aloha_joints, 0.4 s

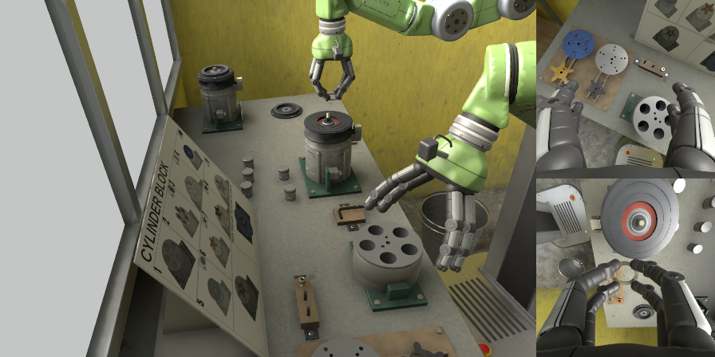R joints 3 -15 83 49 108 161 117, 495 -223 204, 0 -1 -100, 98 -20 0, 12, tips 19 -13 146, 18 14 147, -18 15 147, -18 -17 147. L joints 10 -11 52 82 145 110 -123, 591 289 200, 54 9 -84, 21 -98 3, 126, tips 18 74 147, 18 -74 147, -18 -74 147, -18 74 147. Torso joints 774. Base. Camera 899 690 637, -19 -80 -57, -96 29 -8
[0.179, -0.189, 0.909, 1.438, 2.523, 1.922, -2.146, 1.00, 0.018, 0.074, 0.147, 0.018, -0.074, 0.147, -0.018, -0.074, 0.147, -0.018, 0.074, 0.147, 0.056, -0.256, 1.443, 0.862, 1.882, 2.813, 2.036, 0.09, 0.019, -0.013, 0.146, 0.018, 0.014, 0.147, -0.018, 0.015, 0.147, -0.018, -0.017, 0.147, 0.774, 0.000, 0.000, 0.000]

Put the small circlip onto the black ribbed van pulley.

[0.179, -0.191, 0.910, 1.441, 2.523, 1.924, -2.147, 1.00, 0.018, 0.074, 0.147, 0.018, -0.074, 0.147, -0.018, -0.074, 0.147, -0.018, 0.074, 0.147, -0.087, -0.052, 1.292, 0.819, 1.858, 2.846, 2.150, 0.00, 0.018, -0.009, 0.145, 0.018, 0.007, 0.144, -0.018, 0.009, 0.145, -0.018, -0.008, 0.144, 0.774, 0.000, 0.000, 0.000]
